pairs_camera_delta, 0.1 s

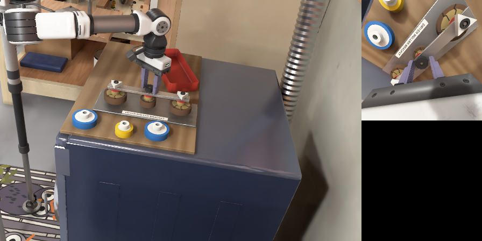R -100 -109 1267, -14 80 59, -78 -46 43, 38. Base. Camera 773, 15 -79 -59

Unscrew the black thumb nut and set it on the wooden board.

position x=+0 y=+0 z=+0 rotation rx=+0.0 ry=-0.2 rz=-0.1 grip=-38 | base forward=+0 left=+0 turn_left=+0.0
